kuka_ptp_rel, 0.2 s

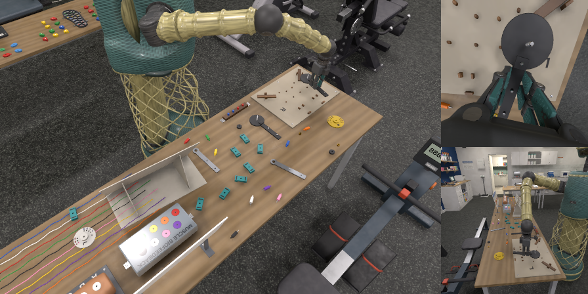R joints 108 12 40 74 -54 -54 -86, 887 -61 93, 0 0 -100, 79 61 0, 23. Torso joints 687. Base. Camera 532 -1453 1232, -8 61 -79, 99 14 0

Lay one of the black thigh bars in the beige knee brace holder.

PTP_REL {A1 -1.00, A2 0.01, A3 0.08, A4 1.07, A5 -1.58, A6 1.23, A7 -4.45}
GRIP(0.0)
